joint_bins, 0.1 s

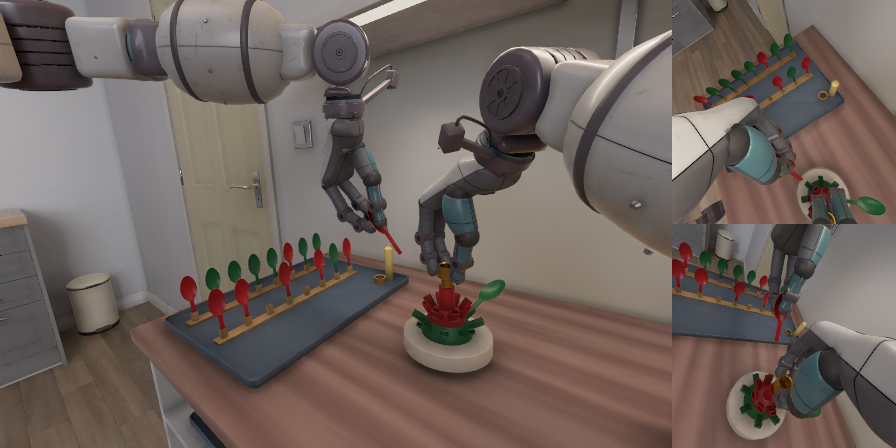R joints 94 26 -57 94 68 -74 -1, 783 53 143, 0 0 -100, 52 85 0, 17, tips 21 40 152, 34 77 154, 9 77 154. L joints 137 44 -107 98 94 -86 144, 774 178 204, 8 -51 -86, -3 -86 51, 0, tips 21 -50 153, 33 -62 154, 9 -64 154. Torso joints 414. Base. Camera 348 -147 323, 70 68 -23, 68 -73 -7

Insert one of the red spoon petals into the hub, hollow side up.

128 127 129 124 135 127 115 4 128 128 128 128 128 128 128 128 128 128 128 128 128 128 128 128 1 128 128 128 128 128 128 128 128 128 128 128 128 128
